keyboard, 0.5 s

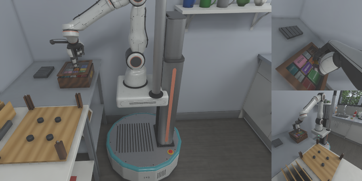R -427 534 1143, 0 100 0, -30 0 95, 12, tips 21 49 176, 34 83 179, 8 83 177, -15 60 80, -31 59 73. Base. Camera 1441, -1 55 83, 100 1 0

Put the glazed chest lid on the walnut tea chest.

> f7 s1 i2 e2 j2 x12 thumb 1 -1 0 middle 0 1 1
